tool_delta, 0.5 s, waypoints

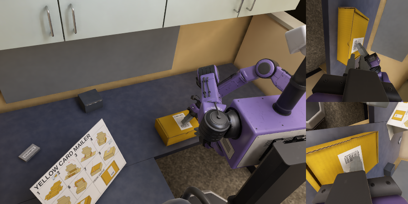R 300 1100 950, -58 77 -28, -69 -64 -34, 0. L 352 1042 841, -37 50 78, -21 -87 45, 16. Base. Camera 1188, 7 71 70, 99 -11 0

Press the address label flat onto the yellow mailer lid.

R524504495500500500501 L500500501 B500500500
